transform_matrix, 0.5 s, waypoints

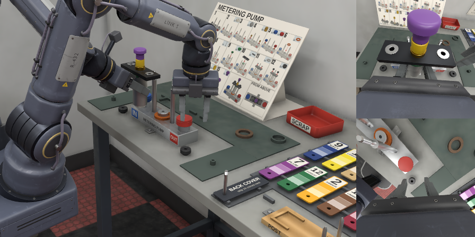R 432 -320 94, 8 8 -99, 70 -72 0, 46. L 402 -145 125, 81 -11 -58, -13 -99 0, 40. Base. Camera -420 -1111 620, 64 64 -42, 71 -70 3
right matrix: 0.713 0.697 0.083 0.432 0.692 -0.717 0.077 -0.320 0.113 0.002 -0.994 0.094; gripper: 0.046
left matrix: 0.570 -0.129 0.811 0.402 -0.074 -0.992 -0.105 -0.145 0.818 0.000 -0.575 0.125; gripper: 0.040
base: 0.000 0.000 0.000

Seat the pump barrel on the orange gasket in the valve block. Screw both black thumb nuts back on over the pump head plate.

right matrix: 0.676 0.653 0.340 0.408 0.588 -0.757 0.284 -0.331 0.443 0.008 -0.896 0.071
left matrix: 0.571 -0.131 0.811 0.459 -0.075 -0.991 -0.107 -0.173 0.818 0.000 -0.576 0.126; gripper: 0.028
base: 0.000 -0.001 0.001
